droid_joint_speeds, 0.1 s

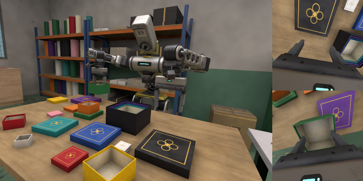R joints 114 58 -108 121 -79 85 -117, 370 -222 943, 0 0 -100, -4 -100 0, 84. L joints 92 43 -86 62 89 -96 20, 560 331 938, 0 0 -100, 1 -100 0, 88. Torso joints 353. Base. Camera 1082 462 1097, -87 -46 -19, -48 87 5

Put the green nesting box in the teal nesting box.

[0.08, -0.82, -0.01, -0.23, 0.22, -0.21, 0.50, 0.20, -0.01, 0.00, 0.00, 0.01, 0.00, 0.01, 0.00, 0.20, 0.005, 0.000, 0.000, 0.00]
